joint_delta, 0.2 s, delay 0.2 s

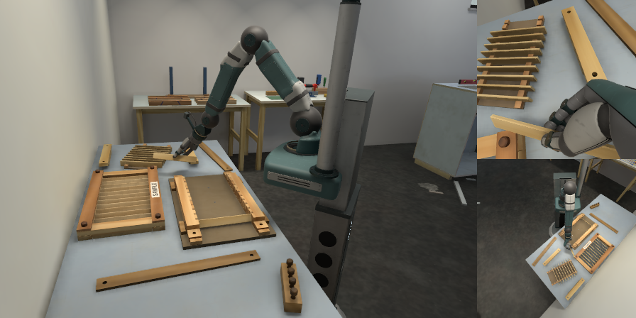R joints -3 33 124 -11 101, 596 61 95, 51 62 -60, 26 -77 -58, 2, tips 15 38 125, 21 54 126, 4 55 125. Torso joints 681. Base. Camera -214 1112 617, 40 -84 -37, -89 -45 5

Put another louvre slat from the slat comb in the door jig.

R499500502498501498t501508498i499493497m500496498 B437495576
